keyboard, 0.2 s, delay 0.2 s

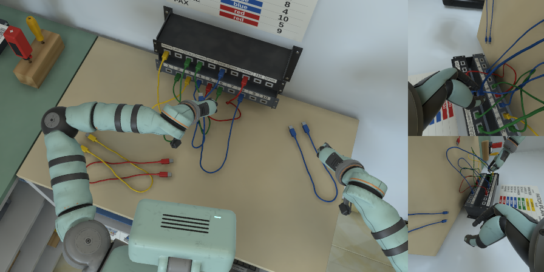R 370 974 408, 43 74 51, -77 0 64, 14, tips 13 21 104, 13 58 105, 5 36 62. L 27 1013 577, -14 71 69, -98 -1 -19, 3, tips 13 -28 104, 14 -51 105, 6 -37 53. Base. Camera 1219, 3 91 42, 100 -3 0

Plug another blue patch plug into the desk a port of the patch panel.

L> d5 f1 w29 e11 x3
